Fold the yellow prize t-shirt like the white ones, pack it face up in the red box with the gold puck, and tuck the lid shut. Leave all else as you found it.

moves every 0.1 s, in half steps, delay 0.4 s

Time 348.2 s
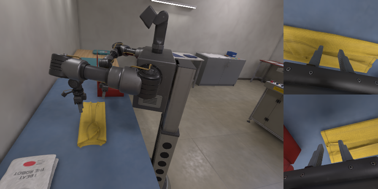C527 R435652520486599497524500403041e456559576 L412647458508600502476500597041e420550403

R489500479500494500500 L502500473498494499500 B502500483
R487500475500494500500 L502500471498494499500 B502500481
R486498473500492500500 L502500466500494500500 B502500480
R487498471499492502500 L503500464500492500500 B502500479
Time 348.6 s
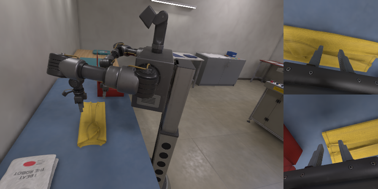C527 R436652521486599497523500403041e458559577 L413647460507600502477500597041e417550404

R486498470499492502500 L503500462500492500500 B502500478
R484500469500492500500 L503500462500492500500 B503500477
R482500468500492500500 L501500461500490500500 B503500476
R482500465500490500500 L502500459500490500500 B503500475
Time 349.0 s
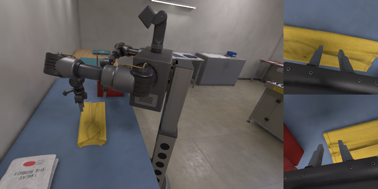C527 R437652522486599497522500403041e461559578 L413647461508600502478500598041e413550405

R481500462500490500500e474496470 L503500457500490500500 B502500475
R481500462500490500500e472494466 L502498454500490500500e496494457 B502500475
R481500462500490500500 L502498452500490500500 B503500475
R479498461500490500500 L502498452500490500500 B503500475
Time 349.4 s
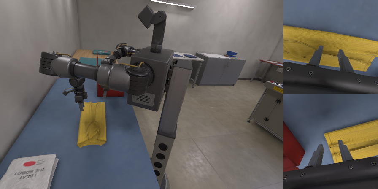C527 R437652523486599497521500402041e464559578 L413647462508600502478500598041e408551406

R479500461500490500500 L503502453498490499500 B503500475
R479500461500490500500 L502502454498490499500 B502500475
R481500462500488500500 L502500454500490500500 B503500475
R481500462500490500500 L503500453500490500500 B503500475
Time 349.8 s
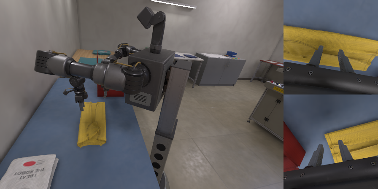C527 R438652523486599497521500402041e467559577 L413647462507600502479500598041e402550407

R479500461500490500500 L501500453500490500500 B502500476
R479500461499490502500 L500500455500490500500 B502500478
R479498461499490502500 L502500454500490500500 B502500478
R480498464500490500500 L502500454500490500500 B502500479
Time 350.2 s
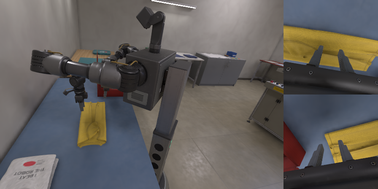C527 R437652524486599497521500402041e470559576 L413647463507600502479500598041e397550408

R481500467500490500500 L502500459498490499500 B502500480
R484500469500492500500 L501498461498490499500 B502500482
R484500469500492500500 L501500463500492500500e499494467 B502500482
R485500472500492500500 L500500465500492500500 B502500484
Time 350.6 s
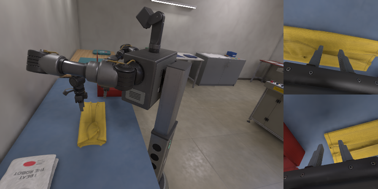C527 R437652523486599497521500402041e473560574 L413647462507600502479500598041e393550409

R485500474500492500500 L501500468500494500500 B502500486
R487500475500492500500 L500500469500492500500 B501500488
R486498477500494500500 L501500472500494500500 B501500489
R489498479499496502500 L500498477500494500500 B501500491
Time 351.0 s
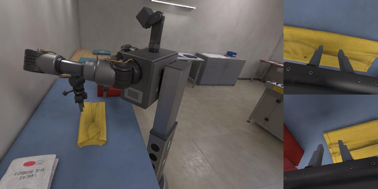C527 R437652522486599497522500402041e475560572 L413647461507600502478500598041e389550409

R489500484499496502500 L501498479500496500500 B501500493
R491500488500496500500 L501500484500496500500 B500500495
R493500489500496500500 L501500487 B500500496
R495498490 L500500488500498500500
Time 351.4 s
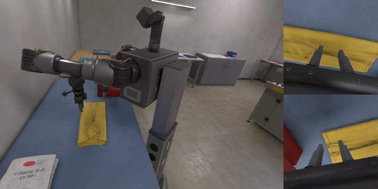C527 R436652521486599497523500403041e476560570 L413647460507600502477500597041e387550409

R495500492500498500500 L499500490500498500500
R496500495 L500500493
R498500496 L500500496500498500500
hold
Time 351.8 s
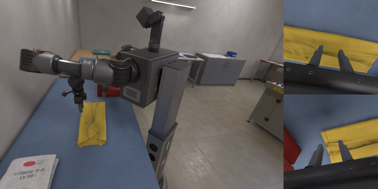C527 R435652520486599496524500403041e476560569 L413647458507600502476500597041e386550408

hold
hold
L497502512
R499502502 L494504525
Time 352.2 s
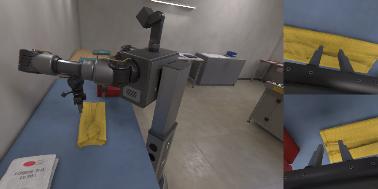C527 R434652519486599496525500403041e476560568 L412647457507600502475500597041e386550406

R501504503498500499500 L489506540498500499500
R500506504 L485508552
R500508504497500498500 L481512568498500499500
R499510506 L479514576497500501500
R500510507496500500500 L478516578497500501500
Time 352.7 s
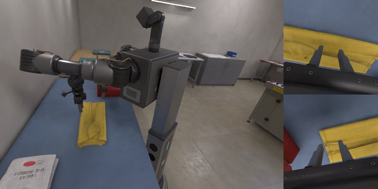C527 R434652519486599496525500403041e476560568 L412647459507600502475500597041e386551408

R500510507496498500500 L479514576497500501500
R500510504 L481516573498500499500
R500512504498498499500 L483516569498500499500
R500512504497500498500 L484518563498500499500
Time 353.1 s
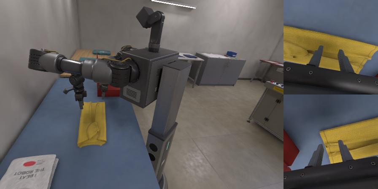C527 R434654520487599494525498403041e476562569 L408650473508600500475502597041e387552420

R499514506497500498500 L483518565497500501500e525508570
R499516506497500498500 L483522569496500500500e531508583
R499520506497500498500 L482526576494502501500e540518591
R498522508495500497500 L483530577494502501500
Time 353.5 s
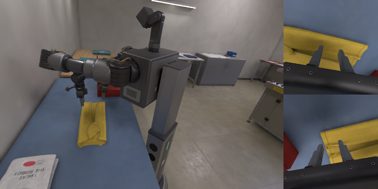C527 R434656521488599492526495404041e477563570 L404653487509600498475504597041e389555434

R499522506495498497500 L484532572494500501500
R499520506494500499500 L488528558494500501500
R500518504496500500500 L492524544494500501500
R500514504497500498500 L496520530
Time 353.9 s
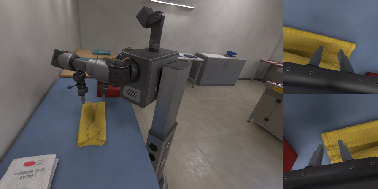C527 R434660522489599489526492404041e478566571 L400658501509599495475508597041e396558450

R499510502 L497514520
R500506500 L498506511499500502500
hold
hold
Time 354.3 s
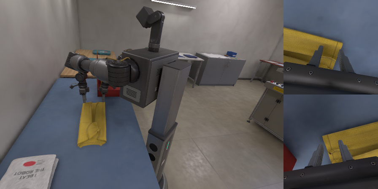C527 R433664524491599486526489404041e479569572 L398663512509599490475512596041e406564466

hold
L500500500
hold
R498502499 L500504500
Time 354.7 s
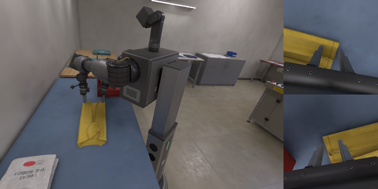C527 R433665524492599485526488404041e479570571 L398665514509599490475512596041e410566470

R500506500 L500506500
R500510500501500498500 L502510501
R500514500 L500514500
R499518497500500496500 L502518501
R500522500 L500520500
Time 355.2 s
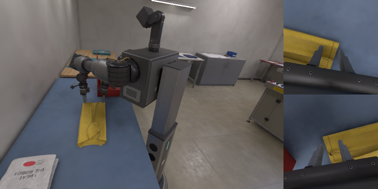C527 R433665524492599485526488404041e479570571 L398665514509599490475512596041e410566470

R500520500 L502520501
R500516500501500498500 L500518500499500502500
R501512498 L502512501
R501508498501500498500 L500508500
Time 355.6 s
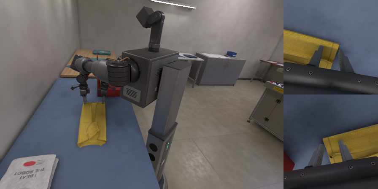C527 R433668524494599486526488404041e479572570 L398668515509599490475512596041e411568471

R500506500
L500504500
hold
L500504500500500500500
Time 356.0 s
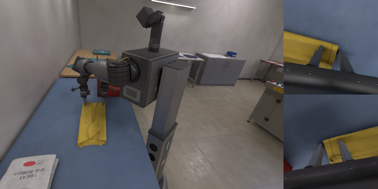C527 R433671524495599486526488404041e478574568 L398671515508599489475513596041e413571472

hold
hold
R501504498498500499497 L501504498500500500496
R500504496498500499492 L502504497500500500492
L501504494
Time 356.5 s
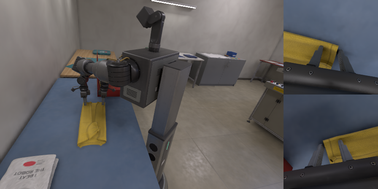C527 R433671524495599487525489404041e478574568 L398671515508599490475512596041e413571472

R502504492500498500495 L502502492498500499495
R502504489 L501502491
R502502492498500499494 L501502494498500499494
R502502492 L501502494
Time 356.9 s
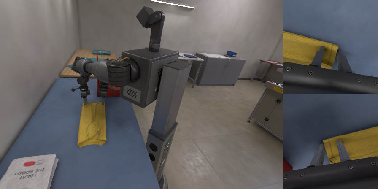C527 R433671524495599487525488404033e478574567 L398672515507599490475511596033e412571472

R500502496498500499495 L500502496500500500496
R500502496500500500500 L500502496
R500504496500500500496 L500502496500500500495
R501504494 L500502496
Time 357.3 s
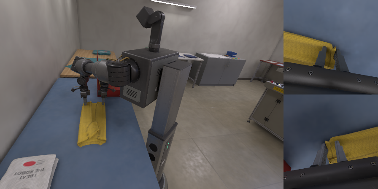C527 R433672522495599487526489404023e477574567 L399672514508599489475512596023e412571471

R500504496500500500495 L500504496500500500495
R500504496 L500504496
R502504497500500500497 L500504496500500500497
R502504497 L500504496
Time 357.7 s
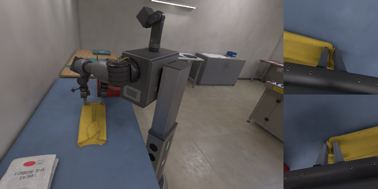C527 R434671522496599486526488404015e477574567 L399672513508599489475512596015e411571470

R502504497 L500504496
R500504496 L500504496
R501504494 L499504494
hold
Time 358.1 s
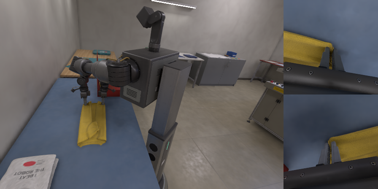C527 R434671521496599486526488404006e477574566 L399671512508599489475513596008e410571469

L499504497
hold
hold
hold
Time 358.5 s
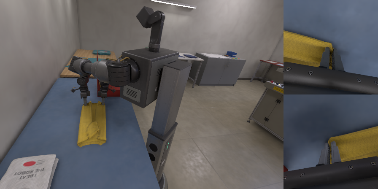C527 R434671520496599486526488404006e477575566 L399671511508599489475512596008e409570468

R501498498502500501500 L499496497
R502490497 L500488496503500499500
R501476494501500503500 L500476493
R504464490 L502466489
R506454483501500503495 L505454484
R508448479501500506500 L505446477503500499500
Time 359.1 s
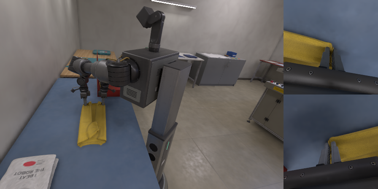C527 R434671520496599486526488404006e477575566 L399671511508599489475512596008e409570468

R509442475 L508442472
R510444473500500504500 L507444469503500499500
R507446469500500504500 L510446469504500500500e469452455
R510450469499500506500 L508448468507500500500e468456445
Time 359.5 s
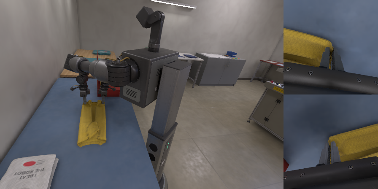C527 R435665518494599487526489404005e477571567 L400665509508599490475511596008e404565463

R510452464499500506500 L510450464507500500500
R511452460499502506500 L510452461508498498500
R510452457499502506500 L512454458507498500500
R510454457499500506500 L510456457507500500500
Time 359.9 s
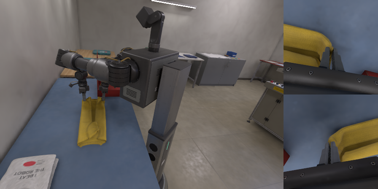C527 R436655513491599487526490404003e476565568 L401655504508599493475509596008e398556454

R512458458498500503500 L511456455509500501500
R513458456497500501500 L510456457509500501500
R513460456496500500500 L513458456509500501500
R512458453 L514458455509500501500
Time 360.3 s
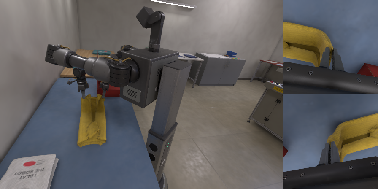C527 R439644505485598486526490404003e474559566 L403645496508600499474503597008e392550441

R512462453496500500500e486472473 L513462452511500502500
R512464451497498498500e485468472 L513464452511500502500
R512470451495498497500 L512470451511500502500
R513476449 L512476451511500502500
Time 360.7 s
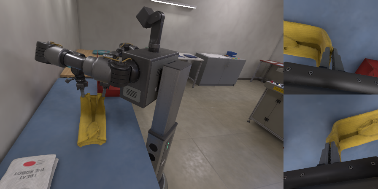C527 R441636496484597484526489404003e472554562 L405636487506600505475497597008e388545428

R515482448496500500500 L515484448511500502500
R515484446496500500500 L516484447511500502500e503492427
R516486444496500500500e485484463 L516486444511498502500
R516488444496500500500e486470454 L513488445512498503500
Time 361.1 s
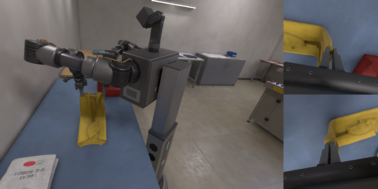C527 R443629487485597482527486405003e469549557 L408629477505599513475489596008e387541414

R514492450496500500500e489472460 L513494449511500505500
R512494458497500498500e490488466 L511496455508500502500
R508496468497500498500 L508498468506500501500
R506498478 L506498478504500500500
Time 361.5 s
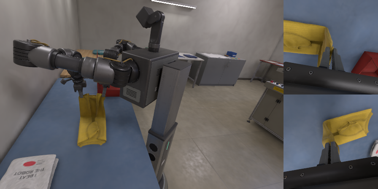C527 R446626476485597479527483405003e466547549 L411625467503598520474481595008e387540399

R505500489
R502500497
L500500500
hold
